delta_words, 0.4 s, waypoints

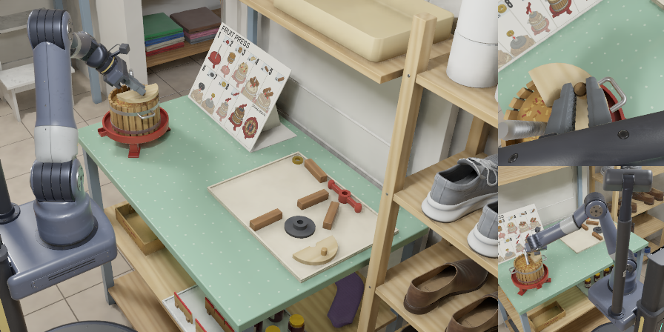R -315 1024 1797, 68 72 16, 22 0 -97, 15. Base. Camera 2093, 1 59 81, 100 -2 0

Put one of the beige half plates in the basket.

R left 16 down 6 away 12 tipaway 0 close 15 B500500500
